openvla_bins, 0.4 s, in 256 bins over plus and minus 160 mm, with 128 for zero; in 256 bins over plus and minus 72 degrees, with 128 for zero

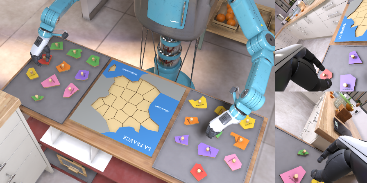R -437 -137 1459, -1 58 82, -69 58 -42, 12, tips 15 27 124, 15 64 125, 6 43 73. L 304 168 1251, -1 58 81, 88 -38 29, 14, tips 15 -25 124, 16 -65 125, 6 -43 73. Base. Camera 1281, 1 -58 -81

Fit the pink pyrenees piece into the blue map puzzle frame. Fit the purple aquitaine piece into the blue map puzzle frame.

128 140 144 128 128 128 37 128 128 128 128 128 128 128 128 128 127 140 144 129 128 128 36 128 126 128 129 128 128 128 128 128 128 128 128
